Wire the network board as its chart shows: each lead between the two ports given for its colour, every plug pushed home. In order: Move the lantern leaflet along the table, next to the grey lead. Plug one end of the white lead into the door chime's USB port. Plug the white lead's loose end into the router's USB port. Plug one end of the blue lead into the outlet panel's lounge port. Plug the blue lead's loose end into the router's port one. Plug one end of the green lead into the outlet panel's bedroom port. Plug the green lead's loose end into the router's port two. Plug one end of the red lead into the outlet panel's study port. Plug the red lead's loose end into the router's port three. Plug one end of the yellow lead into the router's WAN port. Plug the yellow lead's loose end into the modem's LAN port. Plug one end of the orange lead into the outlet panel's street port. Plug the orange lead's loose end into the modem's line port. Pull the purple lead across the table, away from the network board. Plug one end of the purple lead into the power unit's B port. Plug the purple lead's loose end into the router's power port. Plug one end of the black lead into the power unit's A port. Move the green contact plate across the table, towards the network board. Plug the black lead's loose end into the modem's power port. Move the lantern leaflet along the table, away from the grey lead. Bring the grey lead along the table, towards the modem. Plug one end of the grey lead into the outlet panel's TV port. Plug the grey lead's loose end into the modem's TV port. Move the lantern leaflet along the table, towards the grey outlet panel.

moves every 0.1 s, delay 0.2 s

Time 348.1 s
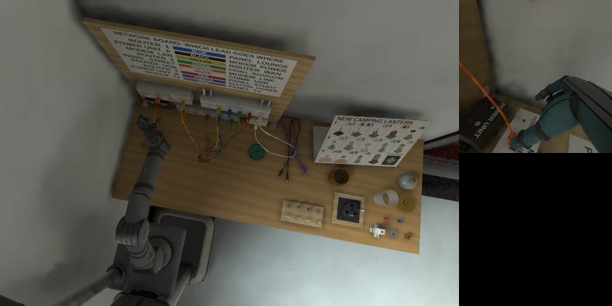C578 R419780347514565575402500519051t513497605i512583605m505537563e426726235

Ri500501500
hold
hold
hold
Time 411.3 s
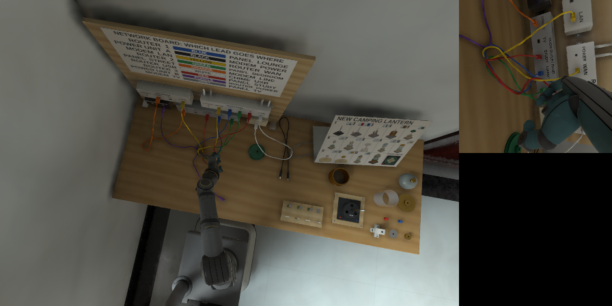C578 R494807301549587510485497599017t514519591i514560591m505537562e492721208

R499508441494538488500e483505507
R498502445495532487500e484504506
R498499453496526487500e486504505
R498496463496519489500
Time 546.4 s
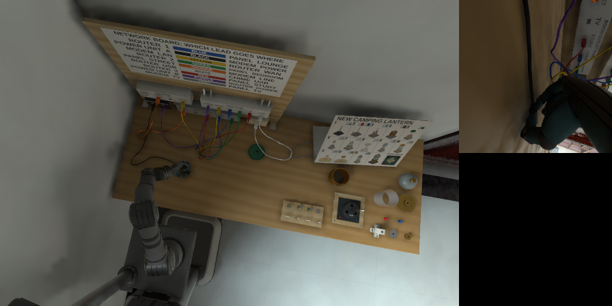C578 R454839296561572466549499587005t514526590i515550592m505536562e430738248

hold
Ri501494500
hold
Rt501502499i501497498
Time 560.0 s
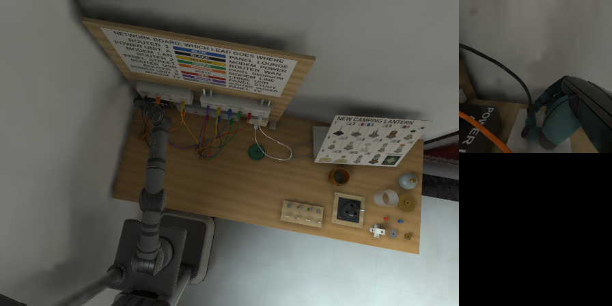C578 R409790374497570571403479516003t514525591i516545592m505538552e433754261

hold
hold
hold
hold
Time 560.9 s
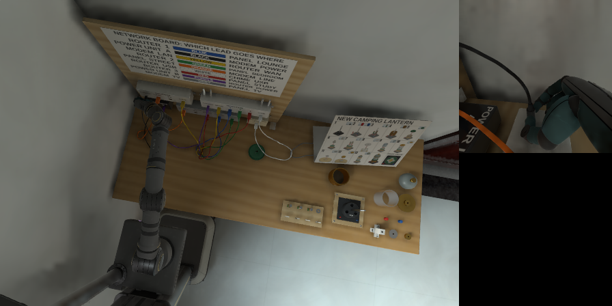C578 R409790374497570571403479516004t514525591i516545592m505538552e433755261

R497500497
hold
hold
hold
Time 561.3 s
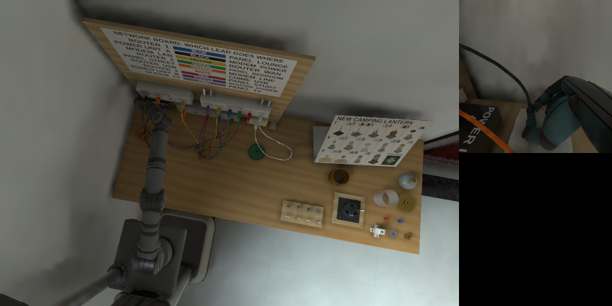C578 R409790374497570571404479516003t513526591i516545592m505538552e433754261

hold
hold
R499499500t500514492i502489492
R499499501
R499499502
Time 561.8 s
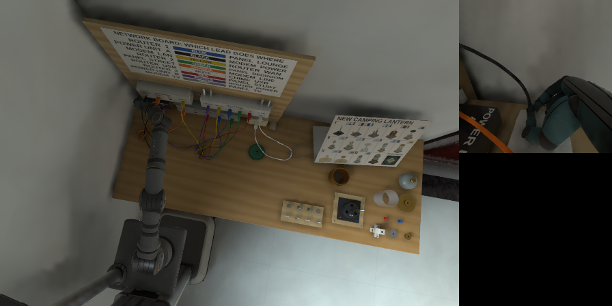C578 R409790373497570571404479516003t513526591i516545592m505538552e433753260

R498500503
R498500503
R498500504
R499500504
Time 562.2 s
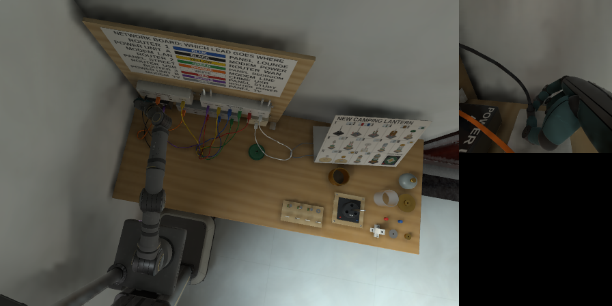C578 R409790374497570571404479516003t513526591i517545592m505538552e433754261

R499500504
hold
hold
hold
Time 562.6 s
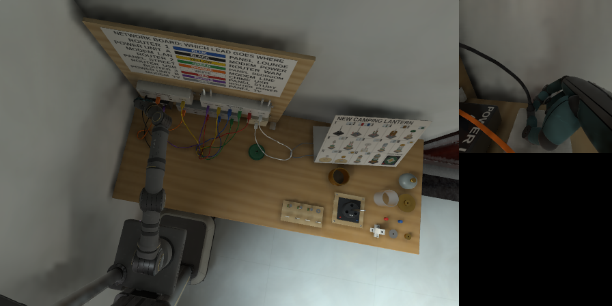C578 R409790374497570571404479516003t513526590i517545592m505538552e433755261

hold
Rt501516492i501487491m500500501
Rt503523486i503481485
Rt503524484i503480482
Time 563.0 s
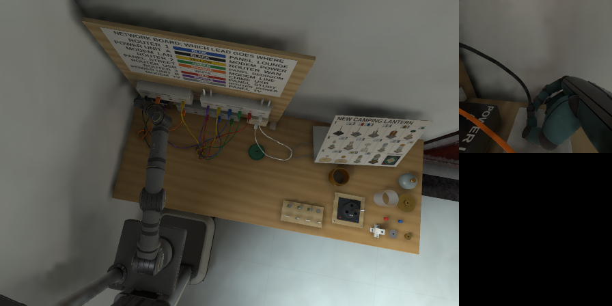C578 R409790374497570571403479516003t513526590i517545592m505538552e433755261

Ri504479482
R499500504
R499500506m500500499
R500501507
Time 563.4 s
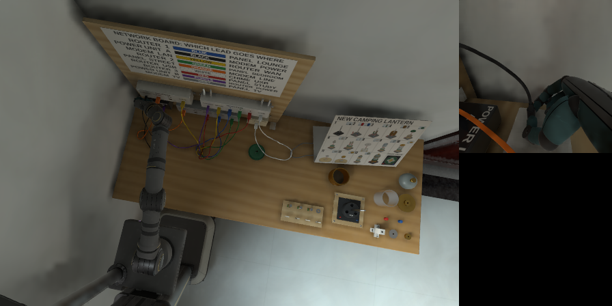C578 R409790374497570571403479516003t512526591i516546592m505538553e433755261

R500501509
R501502509
R501502510t504524484i505479481
hold
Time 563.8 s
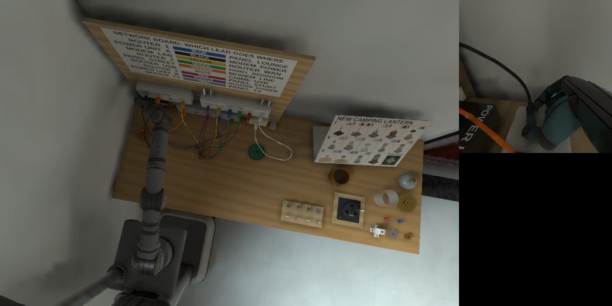C578 R409789375497570571404479516002t514527591i516546593m505538552e432757262

hold
hold
hold
R500502503t500518490i504483487
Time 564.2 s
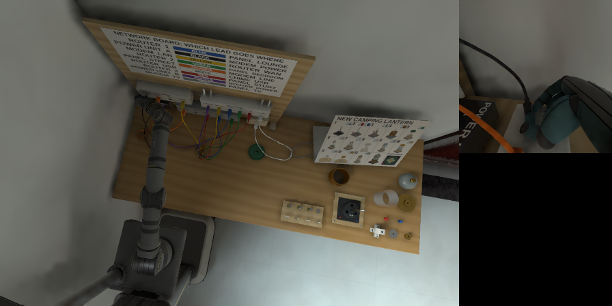C578 R410789376496570571403479516002t517527590i516546592m505538552e432761264

R499500500t500507497i501493496
R499500499t500499500i500501500
Rt500498500
Rt500498500i500503500
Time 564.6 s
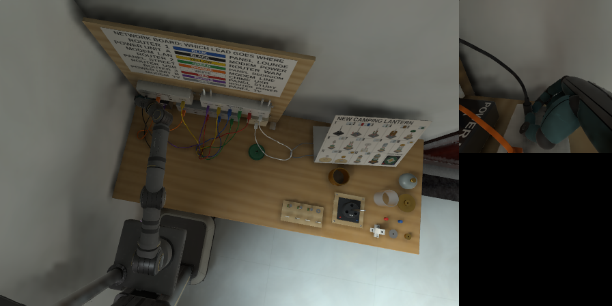C578 R410789376497570571403479516002t517527590i515545593m505538552e432760263

Rt500497500i499503500
R500501498t500495500i499507500m500500502
R500502496500501500500t498491500i499510499m500499505
R501503494t497495500m500499507
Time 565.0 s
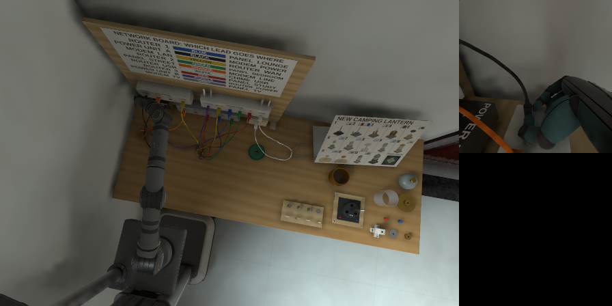C578 R409789376496570571403479516007t517524590i515548592m505538552e432758263

R501503494500502500500t498499500m500499506
R501503493t499503501m500500505
R500503494500502500500
R500502495t500502500
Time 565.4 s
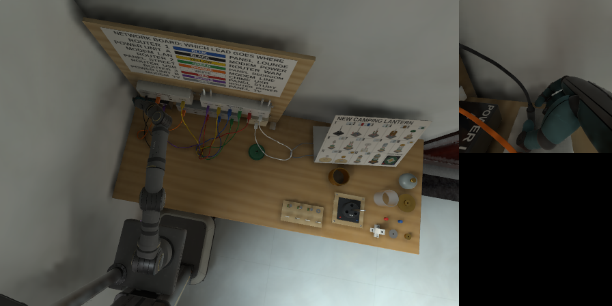C578 R409790375497570571404479517016t515518590i514557591m505536559e433755261

Rm500500501
hold
hold
R501500501t500502500i500497500
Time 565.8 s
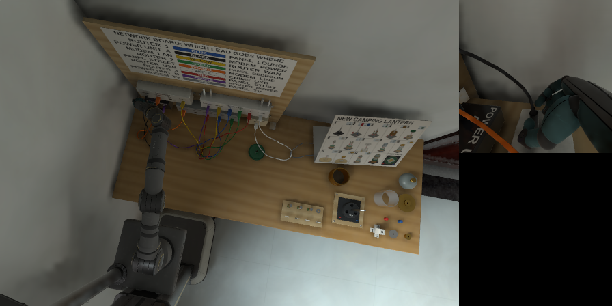C578 R409791373499570571404479518014t515521590i514558591m505536562e433752260

R502500502i500497499
R502500503t501510497i502490496m500500498
R503500503t500502500i500499500m500500501
Rt500507498i501493498m500500499
Rt501511495i502489495m500500498
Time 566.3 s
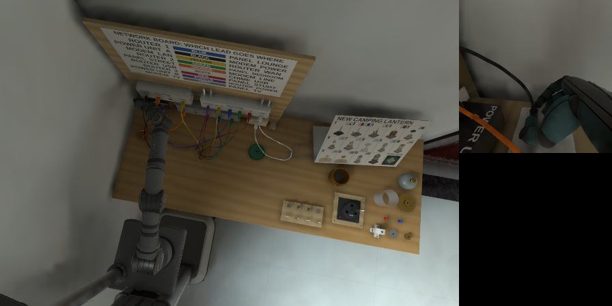C578 R410791374499570571404479519005t515526589i515552589m505536561e433753260

Rt500497501i500503501m500500501
Ri499505503
Rt499494502i498506503
Rt499497501i499503501
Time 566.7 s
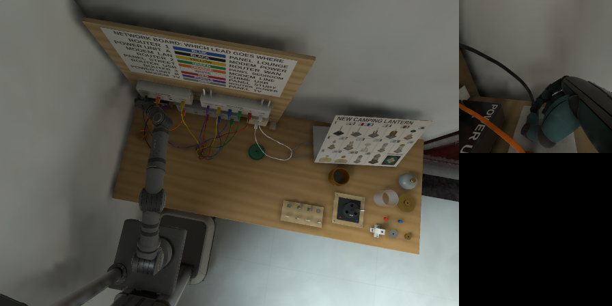C578 R410791374499570571404479518003t515528589i516551590m505536561e433753260

Rt500499500i500500499
Rt500505500i501494500
hold
hold
Ri500494500
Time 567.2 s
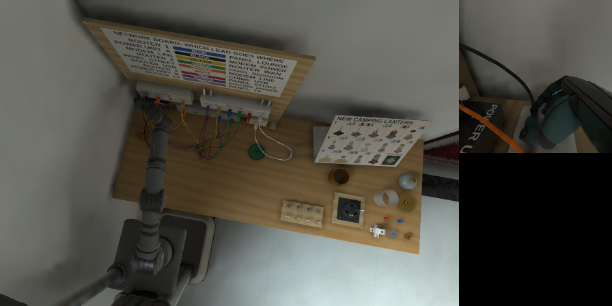C578 R410791374499570571404479518008t515524591i515554592m505536563e433753260

Rt500497500i500498499
Rt500502498i501495497m500500499
Rt501508495i502491494m500500497
Rt501512493i502490493
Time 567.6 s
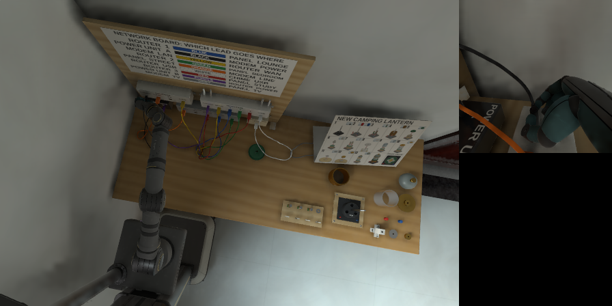C578 R410791374499570571404479518003t514527591i515549593m505536563e433753260

Rt502510495m500500497
Rt502511495i503489494m500500497
hold
Rm500500497
